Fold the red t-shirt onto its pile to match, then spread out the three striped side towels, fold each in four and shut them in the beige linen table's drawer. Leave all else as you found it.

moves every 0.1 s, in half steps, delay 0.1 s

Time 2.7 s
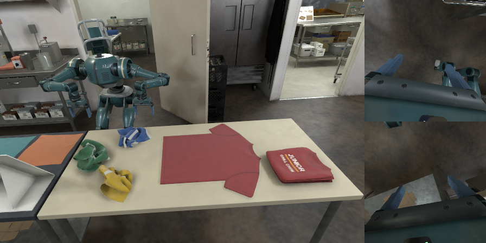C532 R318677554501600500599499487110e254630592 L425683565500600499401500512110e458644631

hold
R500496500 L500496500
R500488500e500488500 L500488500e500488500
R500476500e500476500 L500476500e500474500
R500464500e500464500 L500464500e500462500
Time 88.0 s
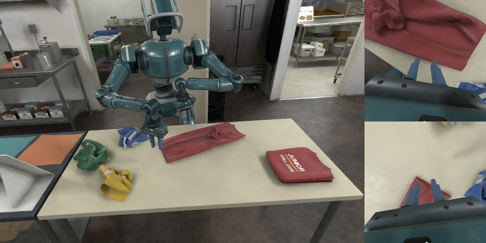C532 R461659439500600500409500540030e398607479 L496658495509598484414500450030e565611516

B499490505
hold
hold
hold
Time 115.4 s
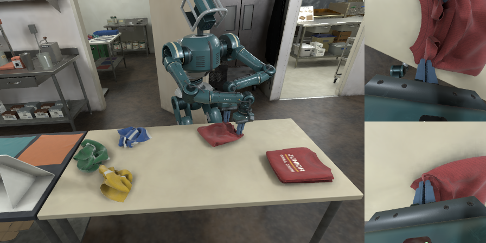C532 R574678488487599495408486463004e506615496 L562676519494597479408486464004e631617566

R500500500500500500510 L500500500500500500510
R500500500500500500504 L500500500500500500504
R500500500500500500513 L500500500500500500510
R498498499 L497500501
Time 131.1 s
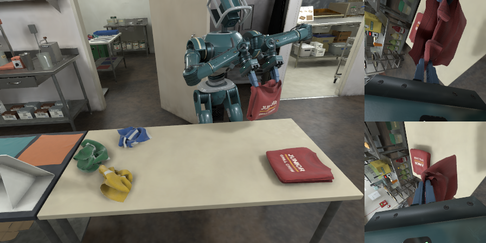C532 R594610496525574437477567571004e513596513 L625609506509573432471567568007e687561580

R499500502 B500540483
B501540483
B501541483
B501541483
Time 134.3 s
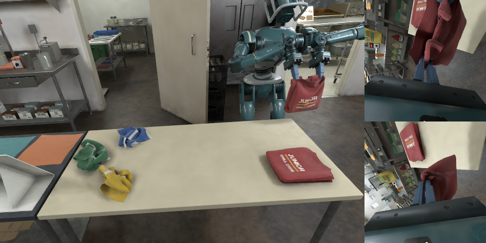C532 R651610512506574433498567574004e577596550 L684609513490573432492567574007e762561567

B501507492
B501509489
B501511487
B501513484
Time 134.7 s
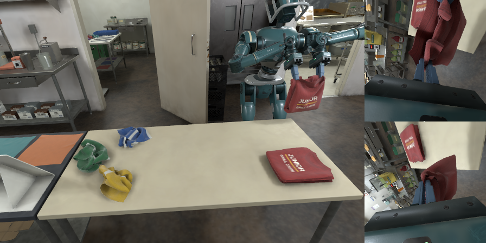C532 R651610512504574433500567574004e578596553 L684609513488573433493567574007e763561563

B501515482
B501517479
B502519477
B502521474
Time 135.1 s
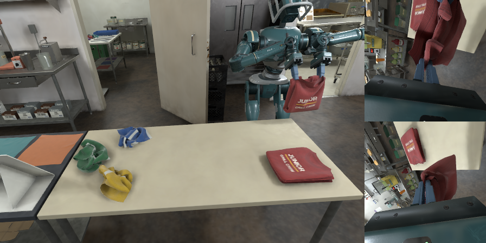C532 R650610513500574433505567574004e580596558 L683609511484573434498567574007e766561557

B502522472
B503524470
B503526468
B503528465
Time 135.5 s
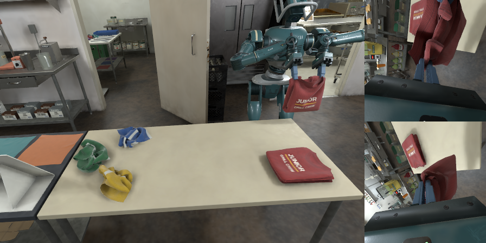C532 R649610513495574433510567573004e584596564 L682609509479573435504567574007e769561547

B503530463
B504532462
B504533460
B504534458
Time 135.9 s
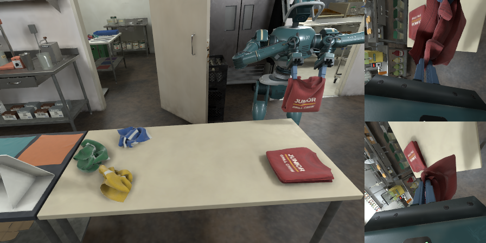C532 R649610514487574434519567572004e590596573 L681609506472573438512567573007e771561534

B504534457
B504536456
B504537454
B504538453
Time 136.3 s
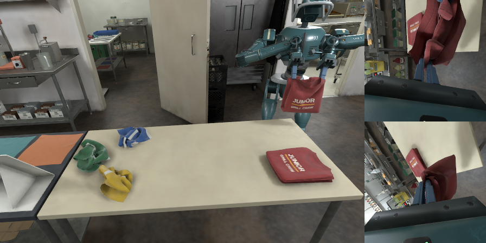C532 R648610516479574436528567569004e597596581 L679609504464573442522567571007e772561519

B505539452
B505539451
B505540451
B505540451
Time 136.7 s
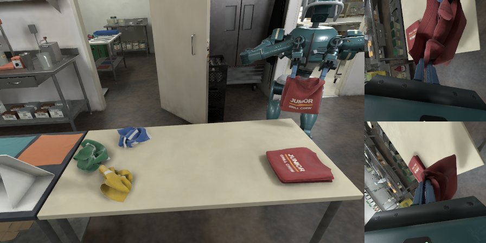C532 R647610517469574441539567563004e607596590 L676609500455573449533567566007e770561503

L500500500 B505541450
B505541449
B505541449
B505541450
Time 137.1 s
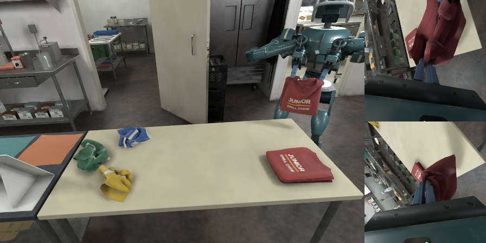C532 R647610519460574446548567557004e618596597 L673609498448573456543567561007e767561486

B505540450
B505540450
B505540451
B505539452
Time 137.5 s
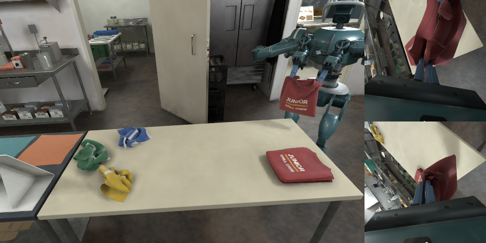C532 R647610520453574452555567550004e630596602 L670609496442573463550567555007e760561470

B505538453
B504538453
B504537454
B504536456
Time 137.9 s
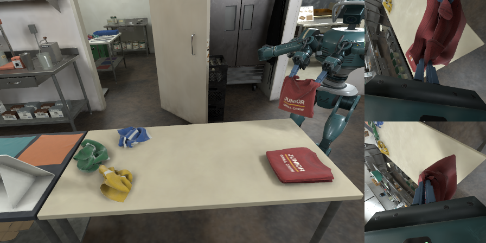C532 R647610522447574459561567542004e641596605 L666609495438573472558567547007e752561456

B504535457
B504534458
B504532460
B503531462
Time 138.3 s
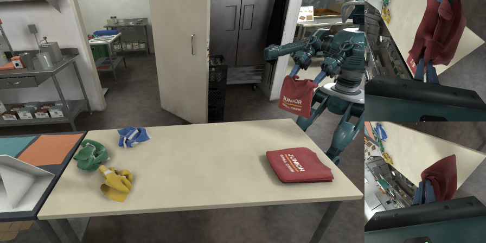C532 R648610523442574467567567533004e652596606 L663609494434573481564567538007e743561445

B503529464
B503528466
B503526468
B503524470
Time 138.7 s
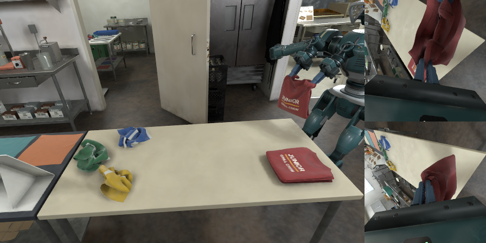C532 R648610524438574473570567525004e661596606 L660609493433573488567567531007e735561436

B502522472
B502521475
B502519477
B502517480
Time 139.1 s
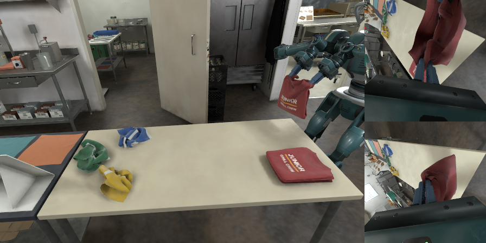C532 R648610525436574478571567520004e668596606 L658609493432573493569567526007e728561430

B501514482
B501512485
B501510487
B501508490
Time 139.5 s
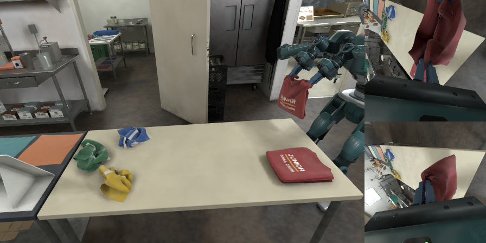C532 R649610526436574481572567517004e672596605 L657609493432573496570567523007e724561427

B500506493
B500504496
hold
B500502499
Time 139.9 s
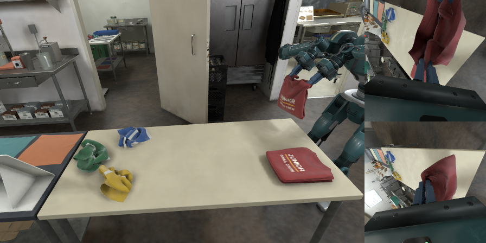C532 R649610526435574482572567516004e673596605 L656609493432573498571567522007e723561426

B501504499
B501508498
B502511498
B502514497
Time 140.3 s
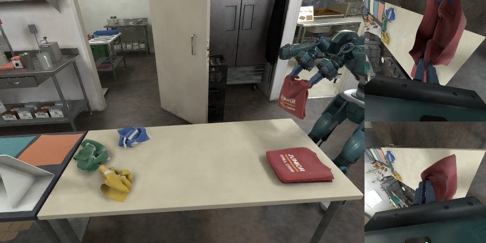C532 R649610524435574482573567515004e674596603 L656609492432573498571567522007e722561424

B503517496
B503520495
B504523494
B504525494
